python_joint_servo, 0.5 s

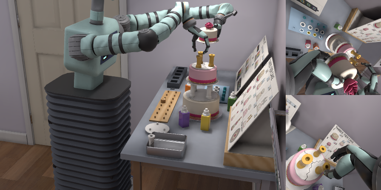R joints 104 24 -59 80 106 -134 134, 550 32 334, 0 0 -100, 96 -27 0, 37, tips 13 15 104, 18 64 105, 3 64 105. L joints 90 60 -65 41 -86 137 -142, 566 254 366, -27 -96 5, 1 5 100, 54, tips 13 -8 105, 18 -75 106, 3 -75 105. Torso joints 243. Base. Camera 838 -1638 813, -30 87 -39, 95 32 0
right.servo_j([1.816, 0.422, -1.025, 1.392, 1.858, -2.338, 2.331])
right.gripper.move(0.037)
right.move_thumb(0.013, 0.015, 0.104)
right.move_index(0.018, 0.064, 0.105)
right.move_middle(0.003, 0.064, 0.105)
left.servo_j([1.575, 1.041, -1.139, 0.723, -1.497, 2.386, -2.478])
left.gripper.move(0.054)
left.move_thumb(0.013, -0.008, 0.105)
left.move_index(0.018, -0.075, 0.106)
left.move_middle(0.003, -0.075, 0.105)
torso.move(0.243)
base.move(0.000, 0.000, 0.000)

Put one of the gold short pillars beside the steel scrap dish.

right.servo_j([1.756, 0.421, -1.053, 1.443, 1.795, -2.296, 2.346])
right.gripper.move(0.025)
right.move_thumb(0.013, 0.023, 0.104)
right.move_index(0.018, 0.056, 0.105)
right.move_middle(0.003, 0.055, 0.104)
left.servo_j([1.574, 1.042, -1.138, 0.725, -1.495, 2.386, -2.476])
left.gripper.move(0.040)
left.move_thumb(0.012, -0.035, 0.100)
left.move_index(0.017, -0.060, 0.106)
left.move_middle(0.004, -0.061, 0.103)
